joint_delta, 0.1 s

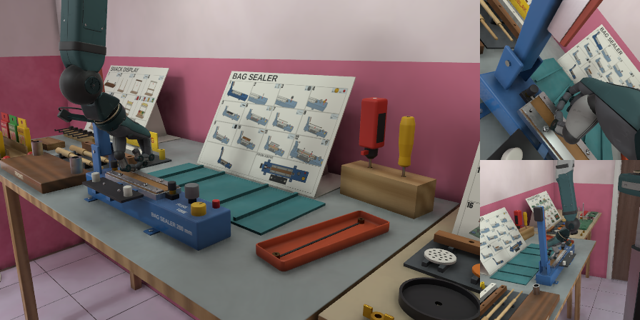R joints 41 82 108 -49 -4, 401 -281 870, 0 -6 -100, 79 -61 4, 0, tips 17 36 106, 20 55 108, 7 44 70. Torso joints 934. Base. Camera -498 -459 1138, 96 -5 -26, -6 -100 -1

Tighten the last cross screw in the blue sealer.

R500502499500500500t503498499i498503499m500500500 B500500500
